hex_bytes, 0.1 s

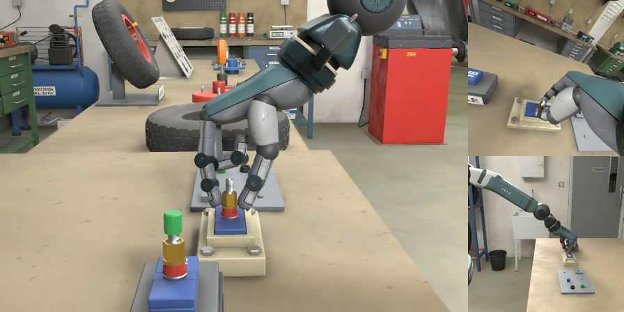R -6 180 511, -11 95 -29, -94 0 35, 7, tips 15 30 124, 16 61 126, 6 44 64. Camera 240, 0 26 96, 100 1 0

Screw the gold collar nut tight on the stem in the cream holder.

8078008008426B663AE7D80080C8008008008008017EB81D
